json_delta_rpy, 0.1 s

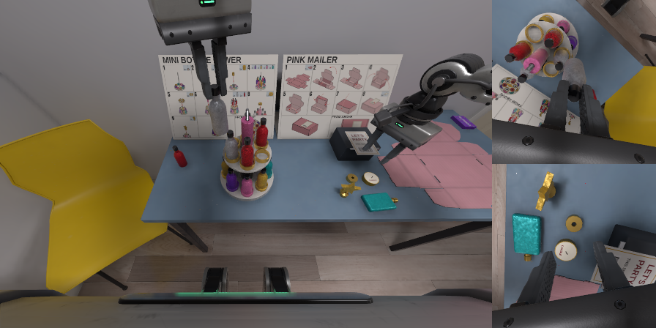R 419 -368 142, 0 0 -100, 89 45 0, 46. L 381 52 349, -1 0 -100, -45 89 1, 15. Base. Head 0 53. Camera 115 0 490, 61 0 -80, 0 -100 0

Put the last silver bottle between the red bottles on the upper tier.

{"left": {"position": {"x": 2.5, "y": -22.4, "z": 0.0}, "grip": 0.08}}
